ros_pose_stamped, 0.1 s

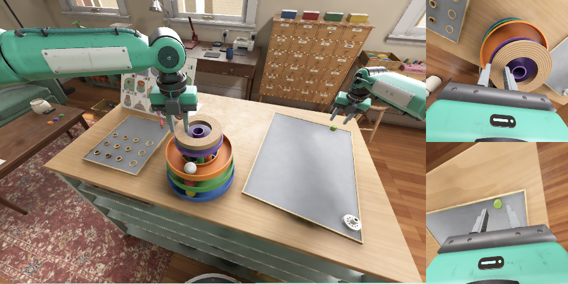R 754 -565 73, 13 -6 -99, -50 -87 -2, 42. L 523 96 227, 0 1 -100, 1 -100 -1, 29. Base. Camera 137 -2 559, 70 0 -71, 0 -100 0
right_pose: {position: {x: 0.7539, y: -0.5650, z: 0.0733}, orientation: {x: 0.963, y: -0.258, z: 0.071, w: 0.010}}
right_gripper: {position: 0.0422}
left_pose: {position: {x: 0.5228, y: 0.0957, z: 0.2268}, orientation: {x: -1.000, y: -0.007, z: -0.001, w: 0.006}}
left_gripper: {position: 0.0295}
base: {forward: 0.0000, left: 0.0000, turn_left: 0.000}

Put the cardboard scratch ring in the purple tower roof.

left_pose: {position: {x: 0.5218, y: 0.0956, z: 0.2169}, orientation: {x: -1.000, y: -0.007, z: -0.001, w: 0.006}}
left_gripper: {position: 0.0236}
base: {forward: 0.0001, left: 0.0000, turn_left: 0.000}
